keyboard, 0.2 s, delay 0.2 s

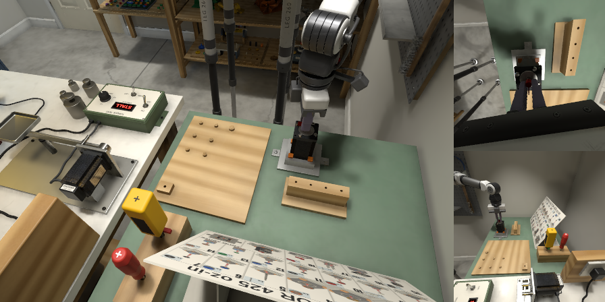R 156 474 456, 1 100 0, -9 0 -100, 11. Base. Camera 612, -5 78 62, 100 7 0

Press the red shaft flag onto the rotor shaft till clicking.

> z15
